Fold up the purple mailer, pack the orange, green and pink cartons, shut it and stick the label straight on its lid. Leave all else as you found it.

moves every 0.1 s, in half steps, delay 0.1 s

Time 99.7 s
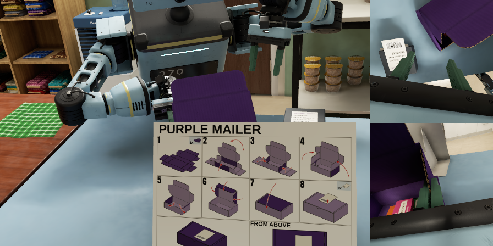C528 R476644521514512402401504487002e393637556 L540618541480596481422496562064e602598600

L500498500500504500503
hold
hold
hold
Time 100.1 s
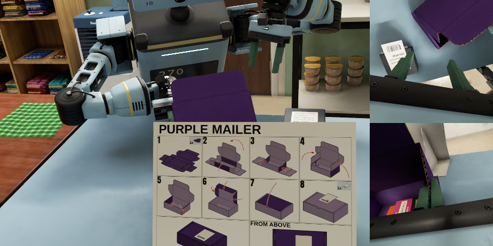C528 R476644521514512402401504487002e393637556 L540616541478596483426495567067e601598599

hold
L473486482499530502500e477488481
L444470465495562505503
L432462460493572506500
L434468459493568506500
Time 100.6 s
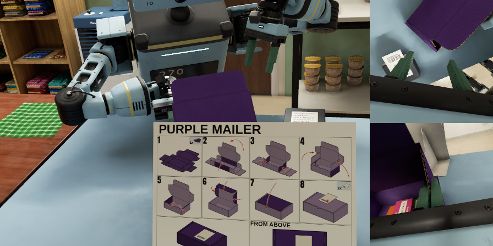C528 R476644521514512402401504487002e393637556 L534613537473595487443495582068e595596594

L429496458495552503500
L423528458494532501500
L425544465494518500500
L432544478494510500500e461512477
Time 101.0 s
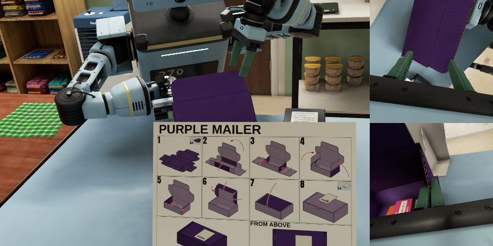C528 R476644521514512402401504487002e393637556 L521610529467594495477497597070e580596583

L449544503492504500500e494514493
L469546522487502499497
L484552527479500497500
R500498498 L491560521470498495491
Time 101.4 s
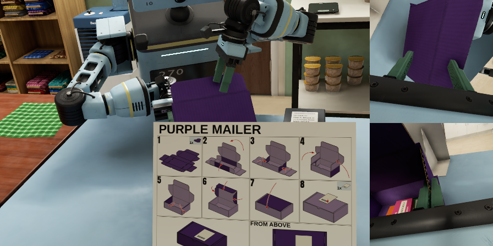C528 R475644521514511402401504486003e393637556 L508620527467594492484503599070e577600581

L495558514464498495500
L498548507459500494490
L500540500457500492500
L503532489457498492495
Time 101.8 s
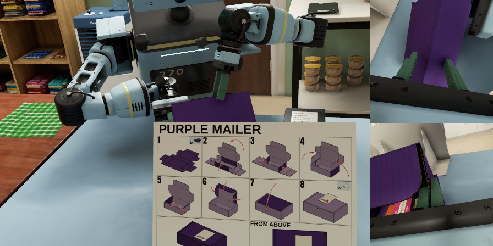C528 R475645521514512402401504486003e393637557 L506631531471590467485530594050e586605585

L504526484466498494500
L504524484479500497500e515510509
L503522487489500499500
L504520491502498500504
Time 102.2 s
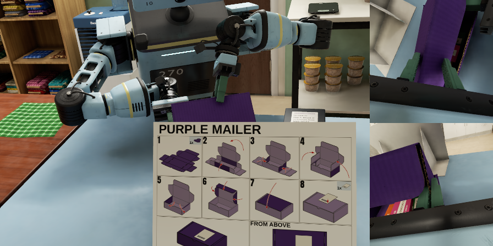C528 R475645521513512402401503487003e393637556 L506634530474580446486552584045e590608588

L501516498525498502500
L500510502547500507506
L498502509560500509500
L499496513563500511500
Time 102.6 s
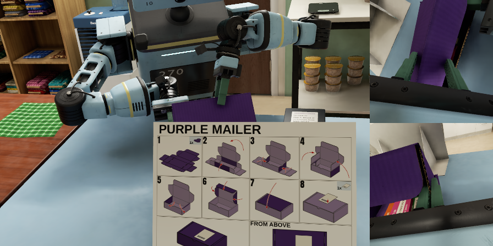C528 R475645521513513402401502487003e393637556 L506635529473584454486544589055e588607586

L498494515562500509500
R502496500498498499513 L497494513558500510503
L497498511543500508500
R500500502500500500522 L498502507524500504500
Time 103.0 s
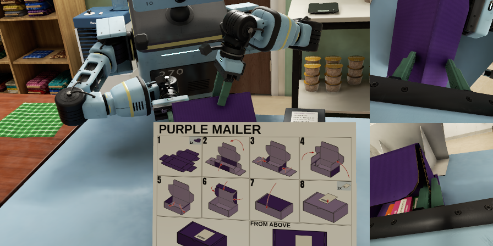C528 R475645521513513402401503487003e393637556 L506632531467594494484501599060e579606581

R497510513507498502500 L499500504
R494516526514496505500
R492518535520496507500e494494500
R491518537527496510500
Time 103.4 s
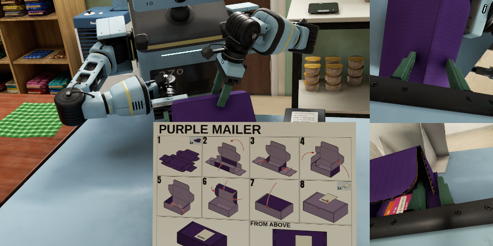C528 R475646524515517403401502486025e393637557 L506632532464593508484486598060e577607580

R491516531531498507500
R491516523532496504490
R484510510536484497500
R475504498540470488488
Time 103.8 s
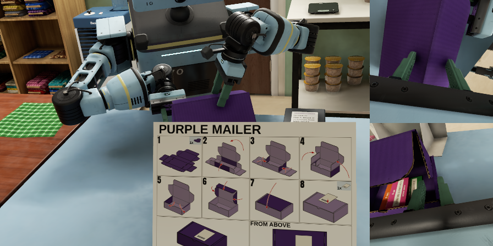C528 R473650530516539409401500483020e391636557 L506632532464593508484486598060e577607580

R472502495543464483500e382470555
R476502496545464480500e395466558
R488502495546466478500
R500504492545470476495
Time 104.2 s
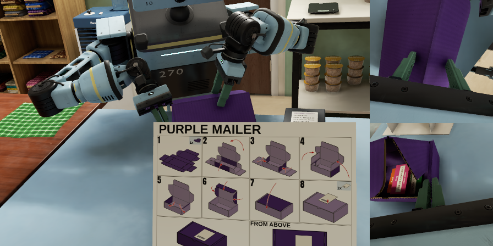C528 R468650530537559429408516465005e369631567 L506632532464593508484486598060e577607580

R504502493542476477500
R505502495536480480500
R503502495522488488500
R501500498
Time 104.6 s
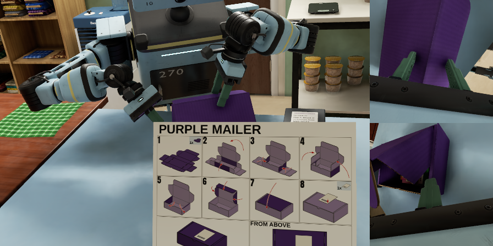C528 R468651529560569460421543457000e362629572 L506632532464593508484485598060e577607580

hold
hold
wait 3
R500502500
hold
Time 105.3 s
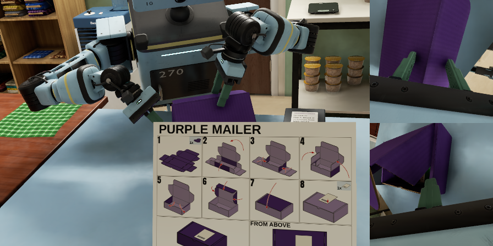C528 R468651528563570466424548457000e362629572 L506632532464593508484485598060e577607580

hold
hold
R512512497504500499500
R521522495508500500500 L500502500500500498497
R517526496 L500506500491500498500e512494507
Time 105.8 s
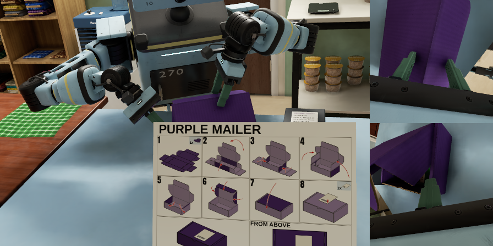C528 R469652528564570467424549457000e363630572 L506632532464593508484486598060e577607580

R506524499 L502510500479500497496
R500526500 L501512498468500496500
L503516495463500493497
L505516495461500493500
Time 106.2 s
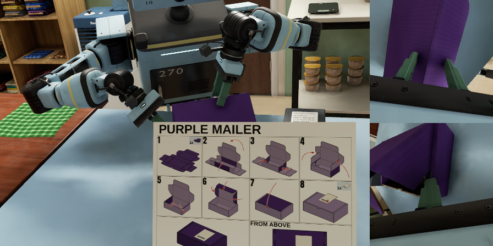C528 R471653528565569468425550458000e365631571 L506633533466594494484500599054e581606582

L505516495459500494496
L505516495459500494500
R502526500 L505518495461500491497
L505520497459500492500e525506516
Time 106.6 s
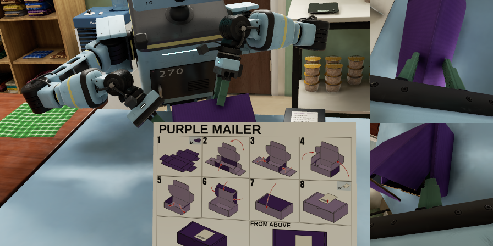C528 R471653528565569467425551458000e364631571 L506636533470589466485530594048e588608586

L505522497459500492497e525508516
L503524497459500492500e518512512
L503526497459498494497
L502530500461498493500
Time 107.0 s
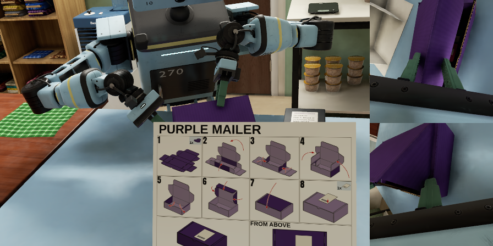C528 R471653528565569467425551458000e364632571 L506640533475576440488558580043e593610589

L500532502466500494497
L500534506
L500536508502500500504
L500528508523498502500
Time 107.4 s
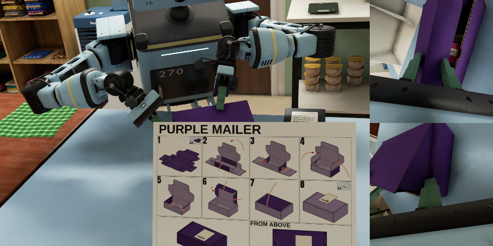C528 R471653528565569468425551458000e364632571 L506645536477561424490576564040e595616590

L499524511538498505507
L499518511545500507500
L497518513548500508505
L498518515547500507500e492492494
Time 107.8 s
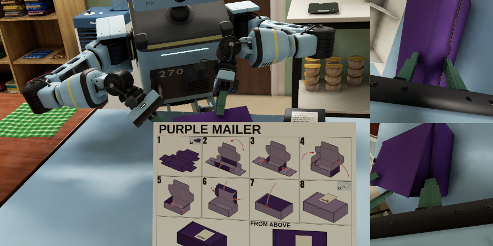C528 R471653528565569468425551458000e364632571 L506650538476574437488562578051e594616590

L498522515545500507500e490496492
L497528511539500507500
L498534509533500506500
L499530504524500504500
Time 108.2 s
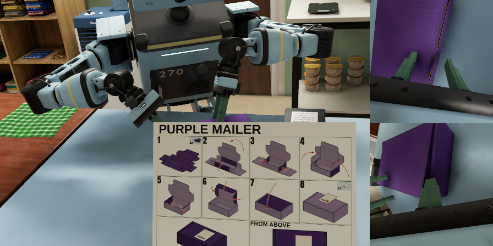C528 R471653528565569468425551458000e364632571 L505654542471590468485529595056e592616588

R500522500 L500524502513500501500
R498504499 L502514500506500500500
R496482499 L501508498
R496466499e501476496 L502472493
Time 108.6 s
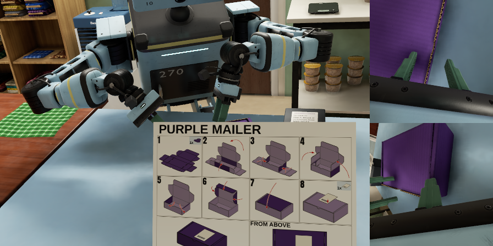C528 R471653528564570468424550458000e365631571 L505657543468592477484519597056e591618587

R495462497 L503436489
R496478499 L500442492
L500480498
hold
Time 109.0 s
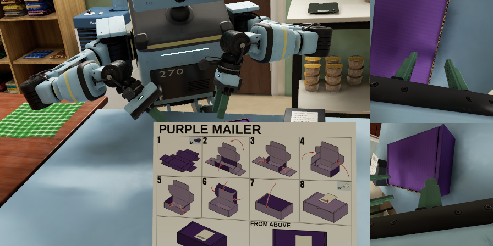C528 R470647528563571469424550458000e365628570 L505648541469592478484517597056e590613587

hold
hold
R500500500 B501503497
B502509491
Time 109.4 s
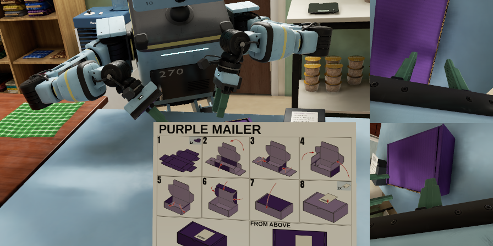C528 R470647528563571469424550458000e365628570 L505648541469593479484517597056e590613587

B502516484
B503522479
B505527474
B506531470
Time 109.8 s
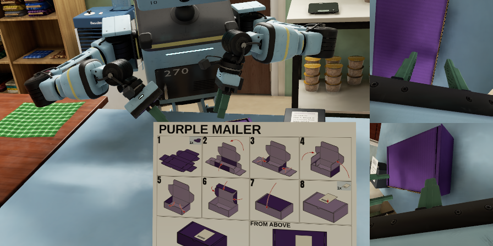C528 R470647528562571465422550462000e367628575 L506648540468593480489517598056e593613582

L501502498 B506533468
B506534467
B506533468
B505531469
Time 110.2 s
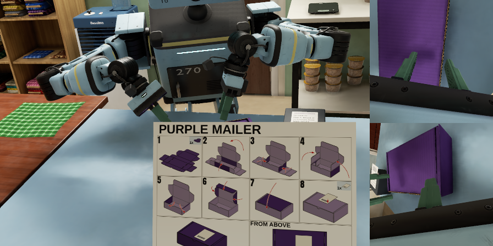C528 R472647529558571459418550470000e373628585 L509648537466593484499517599056e598613570

B505528472
B504524476
B503518482
B502512488
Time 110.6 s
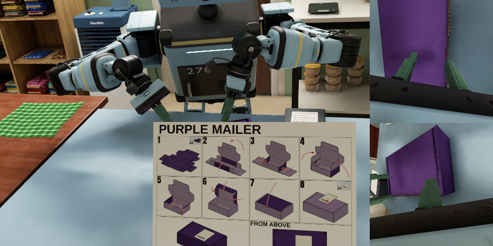C528 R473647529554571455416550477000e379628594 L510648534464592486507517598056e602613560

B501506494
hold
hold
hold
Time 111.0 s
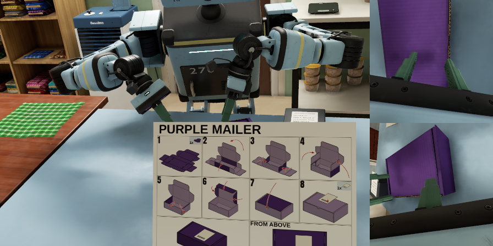C528 R473647529554571454416550479000e381628597 L510648534464592487509517598056e603613557

hold
R509490494518498520510 L536474505
R518478489533494541519 L571448511502498500500
R526468489540492550500 L589444508507492502500
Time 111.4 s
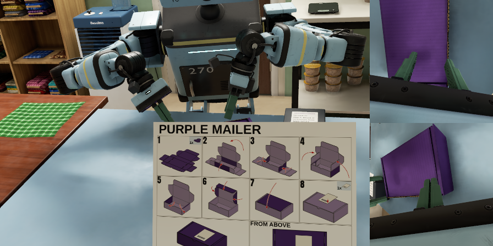C528 R473646528547579461412543482009e384626593 L515644535465593487509517598056e606612558

R520466491540494552512 L590458506516482504493
R516464490540494552500 L594474497528466505500e566496541
R518466491538492550500e617418441 L598488487539452509495e562504542
R515474494528494536500e584432466 L601494484546446509500e559506545
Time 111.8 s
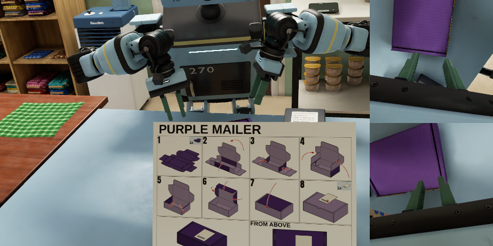C528 R477640526518597486402516485028e406611574 L533636535463593493494505600049e621610566

R507484496515498519500e546456486 L599496485546446509495
R500494500506500509500e519482495 L595494486546446509500
R498498500500500502503 L597494485546446509494
L599492483544446509500
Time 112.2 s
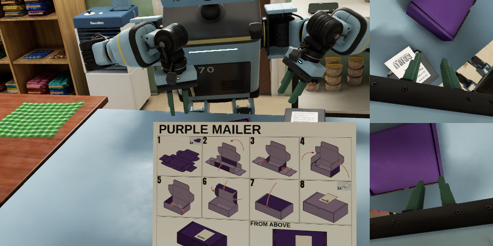C528 R479636526500600500401500483028e419600569 L557635531455589510451467581033e633612576

R500500500500500500500 L596492482544446509495
L596492482546446509500
L593494483544450509500
L567494487531464507500
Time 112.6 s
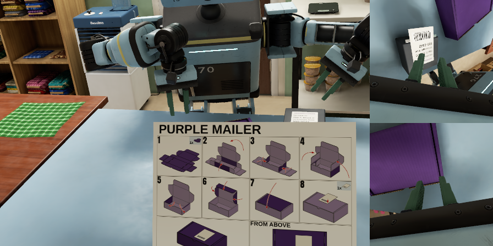C528 R479636526500600500401500483031e418601569 L579633527443580518429441539028e639614584

L535496493515480502500
L512498497506492500500
hold
L500502500
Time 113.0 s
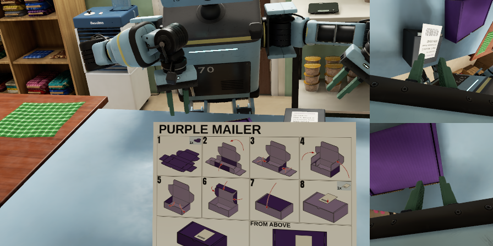C528 R479636526500600500401500483031e418601569 L586632526438576518427435522028e641614586

Le503492505
hold
hold
hold
